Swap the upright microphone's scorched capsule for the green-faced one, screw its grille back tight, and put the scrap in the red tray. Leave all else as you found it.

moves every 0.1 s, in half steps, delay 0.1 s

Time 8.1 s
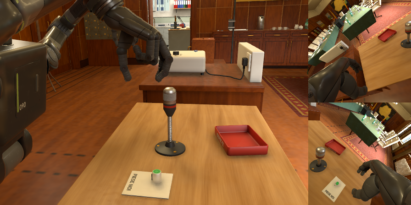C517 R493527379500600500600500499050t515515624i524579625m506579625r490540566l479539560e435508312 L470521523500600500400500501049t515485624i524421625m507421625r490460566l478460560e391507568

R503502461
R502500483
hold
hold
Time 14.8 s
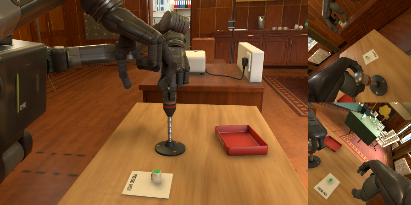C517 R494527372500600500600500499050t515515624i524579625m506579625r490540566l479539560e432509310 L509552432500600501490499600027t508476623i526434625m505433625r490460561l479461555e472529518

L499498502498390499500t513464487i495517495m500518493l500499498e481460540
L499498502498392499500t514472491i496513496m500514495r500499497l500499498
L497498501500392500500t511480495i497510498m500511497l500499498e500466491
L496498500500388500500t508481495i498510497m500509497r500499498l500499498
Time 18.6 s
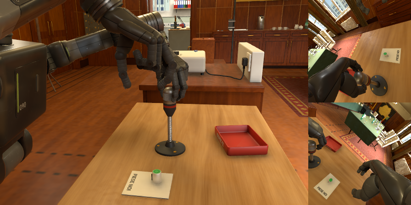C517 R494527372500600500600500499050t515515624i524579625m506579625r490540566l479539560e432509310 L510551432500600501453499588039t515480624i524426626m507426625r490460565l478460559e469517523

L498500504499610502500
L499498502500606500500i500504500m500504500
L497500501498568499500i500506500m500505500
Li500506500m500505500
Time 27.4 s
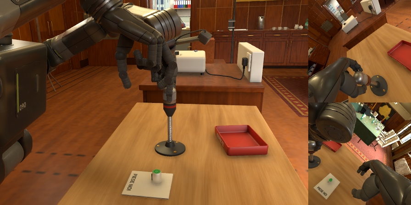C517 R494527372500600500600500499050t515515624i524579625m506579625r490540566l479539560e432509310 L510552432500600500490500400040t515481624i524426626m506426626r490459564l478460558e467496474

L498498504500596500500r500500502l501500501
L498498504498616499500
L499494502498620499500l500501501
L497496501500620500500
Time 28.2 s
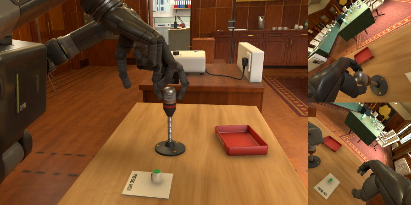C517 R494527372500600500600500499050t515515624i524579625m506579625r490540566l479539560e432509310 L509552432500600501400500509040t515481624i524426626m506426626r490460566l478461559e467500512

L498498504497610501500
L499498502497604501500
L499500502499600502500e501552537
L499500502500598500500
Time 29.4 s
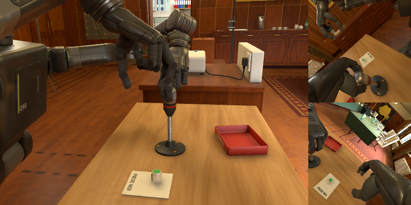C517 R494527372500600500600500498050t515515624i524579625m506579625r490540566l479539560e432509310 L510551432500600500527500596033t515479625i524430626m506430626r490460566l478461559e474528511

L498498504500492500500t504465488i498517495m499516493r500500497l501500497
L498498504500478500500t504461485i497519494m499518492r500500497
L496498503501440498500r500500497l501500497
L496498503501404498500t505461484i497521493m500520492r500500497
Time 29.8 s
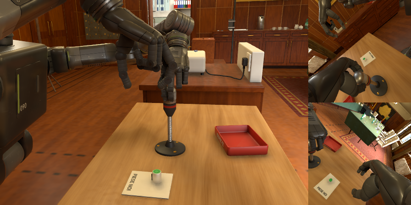C517 R494527372500600500600500499050t515515624i524579625m506579625r490540566l479539560e432509310 L510552432500600501508500600029t515476624i524431625m505431625r490460563l479461556e473528516

L499498502500392500500t505461483m500520491r500500497l501499498
L499498502498392499500t505460482i497523492m500521491r500500497l500500498
L499498502500392500500t505463484i497521493m499520491l500500498
L497498501500392500500t504466487i497519494m499518493r500499497l500500498
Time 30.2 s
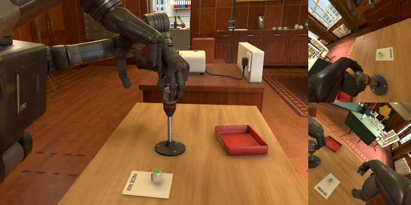C517 R494527372500600500600500499050t515515624i524579625m506579625r490540566l479539560e432509310 L510552432500600500438500579029t515475624i524431625m506431625r490460559l479461554e469521523

L497498501500390500500t504469489i498518495m500517494l500499498
L499498502498386499500t503471490i498517495m501515494
L499498502498382499500t503473492i498515496m500514495r499499499l500499499
L499498502500380500500t503475492i498514496l500499499
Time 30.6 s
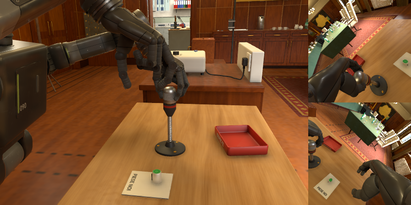C517 R494527372500600500600500498050t515515624i524579625m506579625r490540566l479539560e432509310 L510551432500600500401500512029t515476624i524431625m506431625r490459557l479459552e471513514

L497498501502382501500t502476493i498513496m500513495r500499499e507446395
Re502500501 L497500501502382501500i498513496r500499499e489418392
L496500503500382500500t504470489i497516495m500515494r500499499l500499500e472402386
L496498503501380498500t505466487i497517495m499517493e471430383
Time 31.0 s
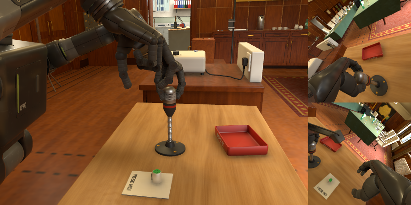C517 R494527372500600500600500499050t515515624i524579625m506579625r490540566l479539560e432509310 L510552432499600500423500436029t514476624i524432625m506431625r490458556l478458551e470499493

L498496504501380498500t505464486i497519494m499518493e490492398
L498498504500382500500t504466487i497518494m499517493e496516403
L498498504500416500500t501484496i499508498m500508497e491506432
L498498504500458500500t500501500i500499500m501500500
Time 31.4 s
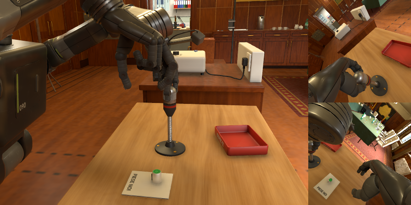C517 R494527372500600500600500498050t515515624i524579625m506579625r490540566l479539560e432509310 L510552432500600501488500401029t515476624i524432625m505432625r490457556l478458551e468497474

L496498503498488499500t500501500m501499500
Lt501501500i500498500m500498500
Lt500501500i500498500m500498500
Lt500503500i500496500m500496500
L499498502i500497500m500497500
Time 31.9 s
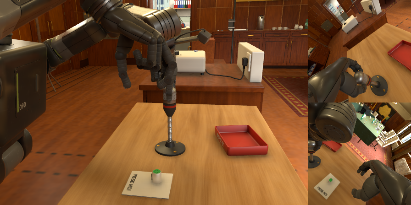C517 R494527372500600500600500499050t515515624i524579625m506579625r490540566l479539560e432509310 L509552432500600500493500400036t515480624i524429625m506429626r490457556l478458551e467497473

Lr500501502l500501501
Lt500499500r500500504l500501502
Lt500499500r500501503l501502505
L499498502r500502506l501501503
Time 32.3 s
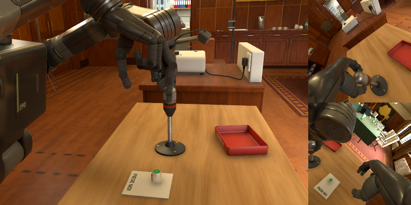C517 R494527372500600500600500499050t515515624i524579625m506579625r490540566l479539560e432509310 L510552432500600500493500400040t515481624i524426625m506426626r490458559l478459553e467497473

Ll501502504
Li499500500r500501505
Lr500500502l501501503
Lr500500502l500500502
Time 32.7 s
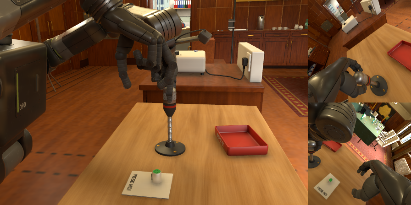C517 R494527372500600500600500499050t515515624i524579625m506579625r490540566l479539560e432509310 L510552432500600500493500400039t515481624i524426625m506426626r490460565l479461557e467497473

L498498504500514500500
L498498504500556500500l500500501e511504540
L498496504500596500500
L498496504500616500500
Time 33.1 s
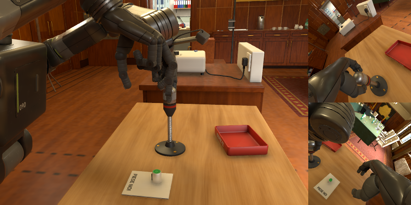C517 R494527372500600500600500499050t515515624i524579625m506579625r490540566l479539560e432509310 L510552432499600500469500405039t515481624i523426625m506426626r490460566l479461559e469497481

L498496504498622499500
L497498501498620499500
L497498501500620500500
L497498501500620500500e491522608
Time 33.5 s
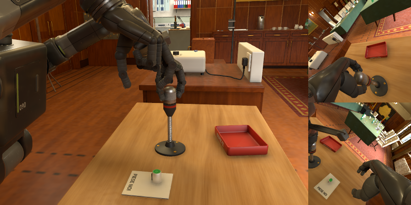C517 R494527372500600500600500499050t515515624i524579625m506579625r490540566l479539560e432509310 L510551432500600500409500459039t515481624i523426625m506426626r490460566l479461559e468497502

L497498501500620500500
L496498503500616500500
L498500504500612500500
L498500504497606501500e496556559
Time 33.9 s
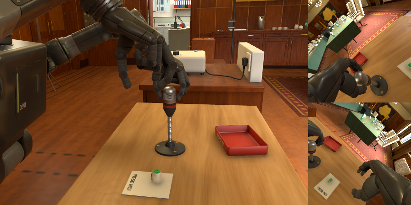C517 R494527372500600500600500499050t515515624i524579625m506579625r490540566l479539560e432509310 L509551432500600501407500538039t515481624i523426625m506426626r490460566l479461559e466505520

L501498503497602501500
L500498500499600502500
L500498500500600500500e526588484
L498498499500604500500e536604458
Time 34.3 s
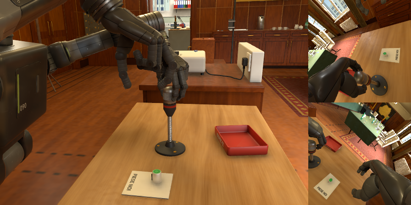C517 R494527372500600500600500498050t515515624i524579625m506579625r490540566l479539560e432509310 L510551432500600501454499589039t515481624i523426625m506426626r490460566l479461559e469518523

L498500504499610502500
L498502504499604502500t500496500i500504500m500504500
L497496501498564499500t500495500i500505500m500505500
Lt500495500i500505500m500505500
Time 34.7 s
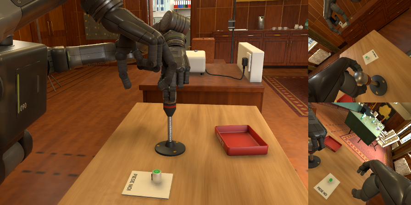C517 R494527372500600500600500498050t515515624i524579625m506579625r490540566l479539560e432509310 L510551432499600500522500597035t515479624i523428625m506428626r490460566l479461559e474528512

Lt500498500i500501500m500501500
L498498504500496500500t502480495i499509498m500509497r500499498l500499499
L498498504500490500500t504464487i498517495m500517493r500500497l501500497
L499498502500474500500t506456480i498523492m499522490r500500497l501499497
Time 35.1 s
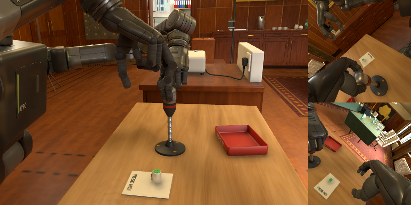C517 R494527372500600500600500499050t515515624i524579625m506579625r490540566l479539560e432509310 L510551432500600500525500597031t515476624i523430626m506430626r490460565l478461559e474528512

L499498502501438498500r500500497
L499498502501404498500t506456480i497524492m499523490r500500497l501500498
L496498503500390500500t505458480i496523492r500500497l500500498
L497498501500390500500t505461483i496521493m500520492r500500497l500500498
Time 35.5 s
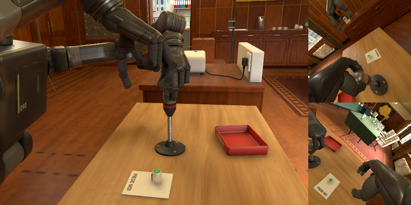C517 R494527372500600500600500499050t515515624i524579625m506579625r490540566l479539560e432509310 L510551432500600501478499598028t515475624i526431625m505432625r490460561l479461555e470525522

L497498501500392500500t504466487i496518495m501517494r500500497l500500498
L497498501498392499500t504471490i496515496m501514495l500499498
L497498501498390499500t503475492i497514496m501513495r500499498l500499498
L498498499500384500500t503478494i497513497m500512496
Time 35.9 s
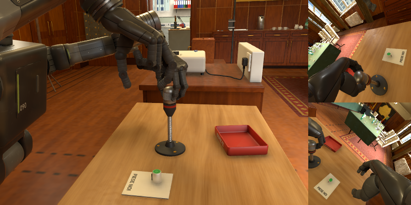C517 R494527372500600500600500499050t515515624i524579625m506579625r490540566l479539560e432509310 L510551432500600500418500558029t515475624i525430625m506431625r490460558l479460553e469517521

L498498499500380500500t503479494m500511496l500499499
L500498500500378500500t503477493r499499499
L498498499502380501500t503473491i498514496m500512495l500499499e506442395
L497498501502382501500t504466488i498516495m500515494r500499499e486414389
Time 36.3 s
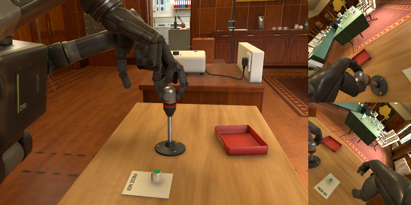C517 R494527372500600500600500499050t515515624i524579625m506579625r490540566l479539560e432509310 L510551432500600499402500480030t515477624i524431625m506432625r490459557l478459551e472508503

L497498501502382501500t505462485i497519494m500518493r500498499e470402385
L499498502500380500500t506461484e474436382
L501496503500380500500
L499498502502382501500t506467488i498516495m500515494e494514400
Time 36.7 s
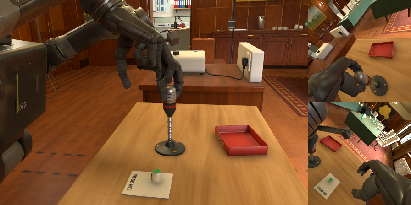C517 R494527372500600500600500498050t515515624i524579625m506579625r490540566l479539560e432509310 L510551432501600500447500415029t514476624i524431625m506432625r490457556l478458551e468496482

L499498502501416503500t502486497i499507499m500507498e492508426
L499498502500458500500t500501500i500499500m499500500
Li500499500m500499500
Lt501501500i500498500m500499500
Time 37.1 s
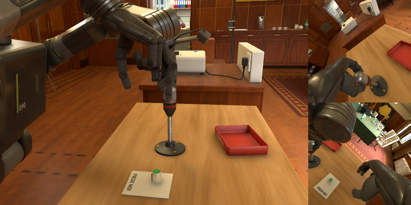C517 R494527372500600500600500498050t515515624i524579625m506579625r490540566l479539560e432509310 L510551432501600501492501400033t512478624i524431626m505430626r490457556l478458551e467497473

Lt501501500i500498500m501498500
Lt502503500i500496500m500496500
Li500497500
Lr500501501l500500501
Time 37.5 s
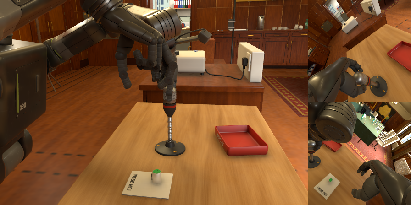C517 R494527372500600500600500499050t515515624i524579625m506579625r490540566l479539560e432509310 L510551432500600500493500400039t514481624i524427626m506427626r490457556l478458551e467497473

Lt501500500r500501502l500502504
L495498502t501499500r500502506l500501503
Lr500501504l501502505
Lt500499500l501500503
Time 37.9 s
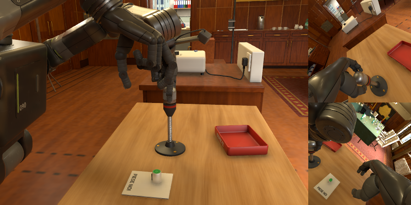C517 R494527372500600500600500499050t515515624i524579625m506579625r490540566l479539560e432509310 L510551432500600500493500400040t515481624i524426626m506426626r490459561l478460555e467497473

Lr500500502l500500503
Ll500500502
Lm501500500r500500502
L498498504500518500500r500500502l501500501
L498498504499560502500r500500502l501500501e513506545
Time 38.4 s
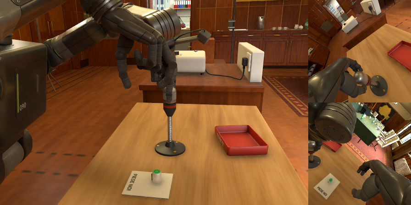C517 R494527372500600500600500499050t515515624i524579625m506579625r490540566l479539560e432509310 L510551432500600500492500400039t515481624i524426626m506426626r490459563l478460558e467496474

L496496503499598502500r500500502
L498496504498618499500l500501501
L497496501499620497500r500501501
L497498501500620500500r500501501
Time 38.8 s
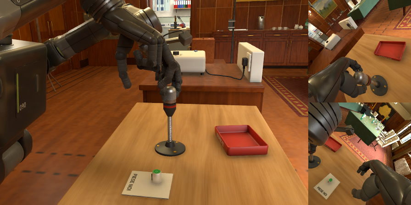C517 R494527372500600500600500499050t515515624i524579625m506579625r490540566l479539560e432509310 L510551432500600500432500427039t515481624i524426626m507426626r490459565l479461559e468495492

L497498501500620500500e494512607
L498500504500620500500
L496498503500618500500
L496498503499614502500e490546592
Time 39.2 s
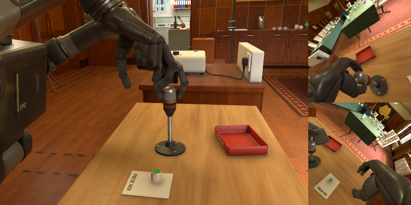C517 R494527372500600500600500499050t515515624i524579625m506579625r490540566l479539560e432509310 L509551432500600501400500501039t515481624i524426626m507426626r490460566l479461560e467500513

L499498502499612502500
L499500502497606501500
L499500502497602501500
L501498503498600499500
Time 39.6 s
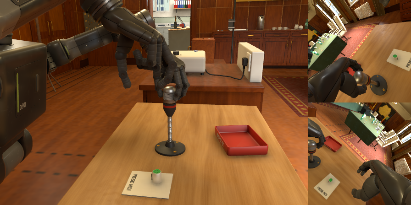C517 R494527372500600500600500499050t515515624i524579625m506579625r490540566l479539560e432509310 L509551432500600501428499570039t515481624i524426626m507426626r490460566l479461560e466511524

L500498500500600500500e526588484
L500498500500604500500e536602453
L499502502500612500500
L498498504498600499500t500495500i500505500m500505500
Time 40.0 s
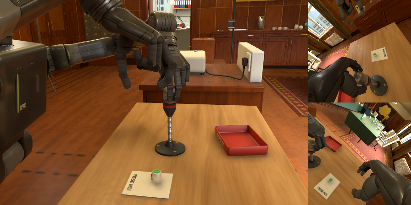C517 R494527372500600500600500498050t515515624i524579625m506579625r490540566l479539560e432509310 L510551432500600500491500600039t515481624i524426626m507426626r490460566l479461560e472527517

L495498502500560500500i500506500m500506500
Lt500495500i500506500m500506500
Lt500495499i499503499m500503499
L498496504500496500500t502477494i498510497m499510496r500500498l500499498
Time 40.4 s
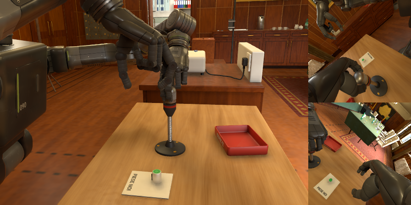C517 R494527372500600500600500499050t515515624i524579625m506579625r490540566l479539560e432509310 L509551432500600500527500596033t515478625i524431626m507430626r490460566l479461560e474528511

L499492502500490500500t504462485i498518494m499518492r500500497l501500497
L499490502500470500500t506456480i497522493m499522490r500500497l501499497
L499490502501432498500i497522492r500500497l501499497
L497490501499400497500t505457480i497523492m499523490r500500497
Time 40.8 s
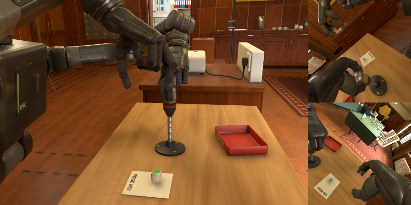C517 R494527372500600500600500499050t515515624i524579625m506579625r490540566l479539560e432509310 L510551432499600501513499599029t515475624i524432625m506431625r490460563l479460556e473528516

L497490501499390497500t504459482i497522493m499522491r500500497l500500498
L497490501498390499500t503464486i497519494m500519492r500500497l500500498
L499492502498392499500t503470489i497516495m500516493l500500498
L499492502498392499500t502477493i498513497m500513495r500499497l500499498
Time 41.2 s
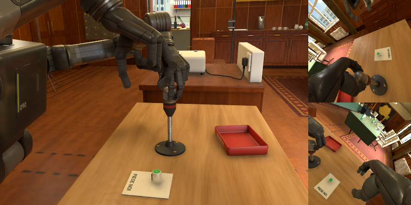C517 R494527372500600500600500499050t515515624i524579625m506579625r490540566l479539560e432509309 L509551432500600501443499582029t515475624i525432625m506431626r490460559l479460554e469521523

L497492501500388500500t501481495i498510497m500510496l500499498
L499492502500382500500t501483496i498509498
L499492502500380500500t501483496m500510497r499499499l500499499
L496492503500380500500t502478494i498511497m499512496e514456404
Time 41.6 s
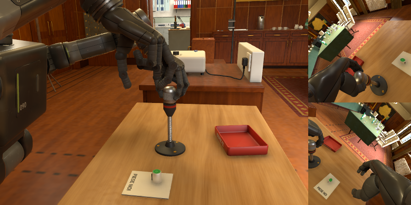C517 R494527372500600500600500498050t515515624i524579625m506579625r490540566l479539560e432509310 L510551432499600500402499518030t515476625i525431626m507431626r490459557l478459551e472513512

L496494503500382500500t503471490i497515495m499515494r500498499e501432399
L496494503501382498500t503471490e484412388
L496492503501380498500t503470489i497516495m500516493e469406382
L498492504501382498500t503467488i498517495m500517493e473442389
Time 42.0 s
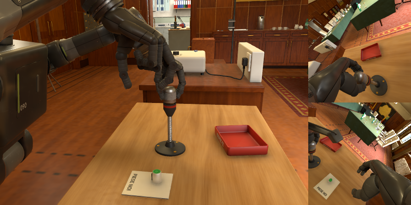C517 R494527372500600500600500498050t515515624i524579625m506579625r490540566l479539560e432509310 L510551432500600500420500440029t515476624i524431625m506431626r490457556l478458551e469497491

L498492504500382500500t503467487i498518494e492498399
L498498504500386500500e492512408
L499502502500422500500t503468488i497517495e490506434
L499498502
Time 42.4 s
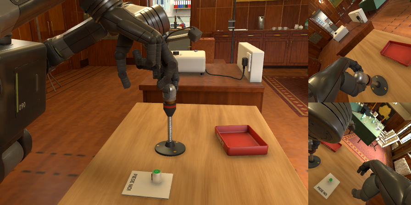C517 R494527372500600500600500498050t515515624i524579625m506579625r490540566l479539560e432509310 L510550432500600500486500401029t515476624i525432625m507431626r490457556l478458551e467496474

L496496503500494500500
Lt503469489i497516495m499516493
Lt503470490i497515496m499515494
L497492501
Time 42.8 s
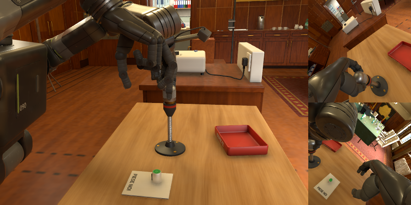C517 R494527372500600500600500499050t515515624i524579625m506579625r490540566l479539560e432509310 L509550432500600501493501400029t515476624i524432625m507431625r490457556l478458551e466496473

L496478503e490484493
L496460503e483474489
L496448503498504499500t502471490e479466489
L496446503498512499500e479466496
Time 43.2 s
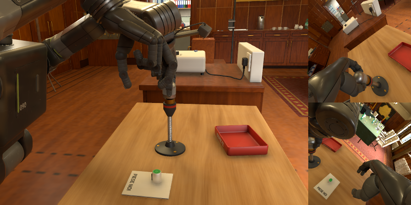C517 R494527372500600500600500499050t515515624i524579625m506579625r490540566l479539560e432509310 L509545432500600500492500400029t515476624i524431626m506431625r490457556l478458551e464491472

L499442502500524500500e484472505
L502448510500532500500e492480523
L505458521500536500500e499486540
R501498512500498500500t500505500i500495500m500495500 L512468538500538500500e500484556
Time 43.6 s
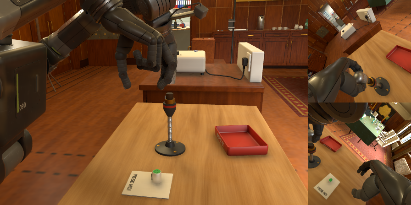C517 R494527372500600500600500498050t515515624i524579625m506579625r490540566l479539560e432509310 L510535433500600500475500403029t515476624i524432626m506431625r490457556l478458551e462486476

R504500527500496500500t500510499m500495499r500500499l500500499 L515482553500540500500e492474568
R511506549500492500500t500502500i500499500m500499500r499500500 L519492564500540500500e490476576
R517508575501488498500t500505499i500497499m500497499r499500500 L520496569498538499500e490484583
R523514593500484500500t500498500i500499500m500499500r500500501 L521500567500538500500e492494584
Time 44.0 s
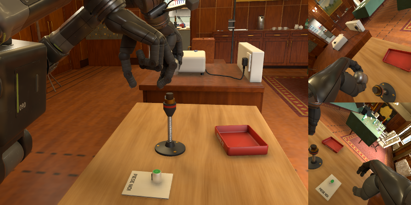C517 R496528378500600500600500502041t515520624i524576625m506576625r490540566l478539559e437507314 L513532443500600500450500413029t515476624i524432626m506431625r490457556l478458551e460482492

R525514603500482500500 L523498568500538500500e490498583
R525514608500482500500l501500501 L521498567500538500500
R525516608501482498500 L518498568500538500500
R527514609501482498500 L519496567500538500500
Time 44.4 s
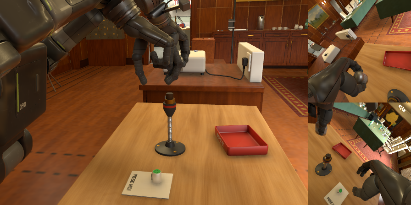C517 R501531399499600500599501515040t515520624i524575625m506574625r490540567l479539560e450504326 L518532457500600500429500430029t515476624i524432626m506431625r490457556l478458551e458482509

R527514609501482498500r500500499 L519496567498538499500
R526514606501482498500 L521498567498538499500
R524514601501484498500 L519498564501536498500t501472491
R521512585501486498500 L515498553501530498500
